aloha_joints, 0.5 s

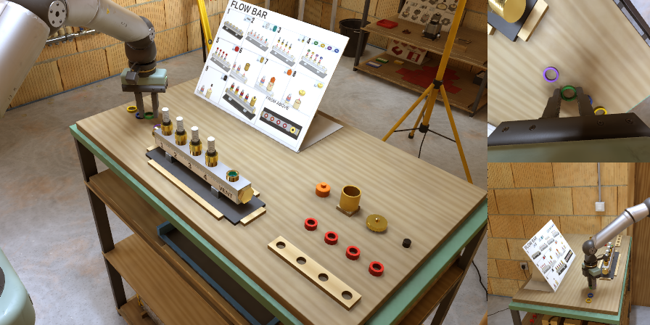R joints -22 49 9 73 -8 59 -14, 606 291 57, 0 0 -100, -73 69 0, 27. Torso joints 542. Base. Camera 84 -653 668, 55 59 -59, 74 -67 2
[-0.382, 0.848, 0.159, 1.279, -0.140, 1.024, -0.253, 0.25, 0.542, 0.000, 0.000, 0.000]

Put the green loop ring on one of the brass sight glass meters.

[-0.275, 0.615, 0.175, 1.397, -0.112, 1.141, -0.348, 0.16, 0.542, 0.000, 0.000, 0.000]
